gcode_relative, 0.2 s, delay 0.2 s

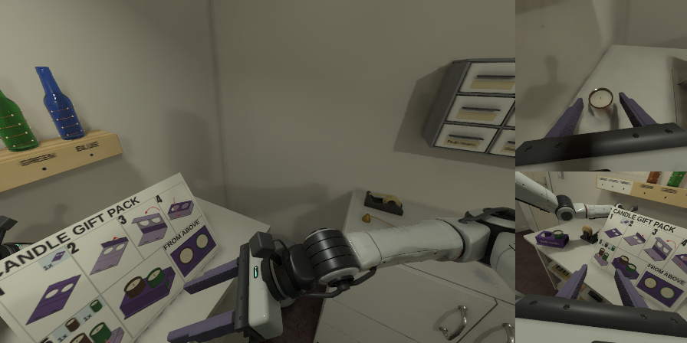R 367 15 998, 30 81 -50, 94 -34 0, 65. L 774 349 874, 74 -32 -59, -39 -92 0, 86. Base. Camera 155 -33 1361, 82 -32 -47, -36 -93 0

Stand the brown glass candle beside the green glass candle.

T2 G91 G1 X0.7 Y-0.4 Z-0.4
